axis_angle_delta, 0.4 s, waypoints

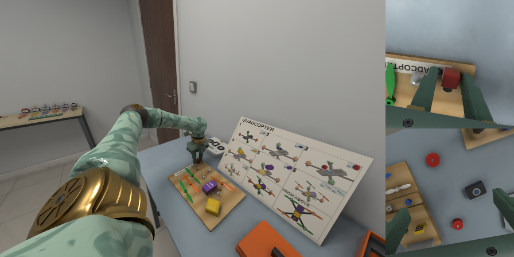R 398 -380 137, 0 0 -100, 0 100 0, 110. L 463 552 30, 0 0 -100, 100 6 0, 32. Base. Head 60 26. Camera 157 79 500, 45 78 -44, 86 -50 0

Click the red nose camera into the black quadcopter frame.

right position: 0.0 0.0 0.0
left position: 0.0 0.0 0.0; rotation: -0.54 -0.84 -0.01 0.5; gripper: 0.0
base: 0.0 0.0 0.0
head: -0.1 0.0
